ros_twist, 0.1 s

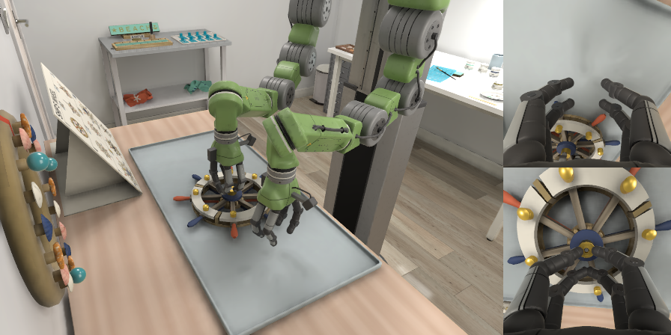R 529 82 61, 0 1 -100, -14 99 1, 12, tips 18 -13 145, 18 15 145, -18 5 145, -18 -5 145. L 512 301 72, 0 0 -100, 97 26 0, 40, tips 19 28 147, 18 -28 147, -18 -28 146, -18 28 146. Base. Camera 877 795 630, -43 -73 -54, -87 50 3

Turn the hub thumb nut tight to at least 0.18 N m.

right_twist: {linear: {x: -0.006, y: -0.007, z: -0.001}, angular: {x: 0.04, y: 0.00, z: -0.79}}
right_gripper: {position: 0.000}
right_thumb: {thumb_x: 0.000, thumb_y: 0.000, thumb_z: 0.000}
right_index: {index_x: 0.000, index_y: 0.000, index_z: 0.000}
right_middle: {middle_x: 0.000, middle_y: 0.000, middle_z: 0.000}
right_ring: {ring_x: 0.000, ring_y: 0.000, ring_z: 0.000}
left_twist: {linear: {x: 0.000, y: 0.000, z: 0.000}, angular: {x: 0.00, y: 0.00, z: 0.00}}
left_gripper: {position: 0.040}
left_thumb: {thumb_x: 0.000, thumb_y: 0.000, thumb_z: 0.000}
left_index: {index_x: 0.000, index_y: 0.000, index_z: 0.000}
left_middle: {middle_x: 0.000, middle_y: 0.000, middle_z: 0.000}
left_ring: {ring_x: 0.000, ring_y: 0.000, ring_z: 0.000}
cmd_vel: {linear: {x: 0.000, y: 0.000}, angular: {z: 0.00}}
